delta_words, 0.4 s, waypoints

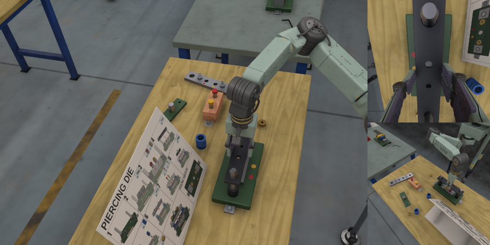R 100 917 724, 0 100 0, -95 0 31, 48. Base. Camera 1048, -6 73 68, 100 8 0

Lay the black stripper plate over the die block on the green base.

R right 1 down 42 tipaway 0 close 10
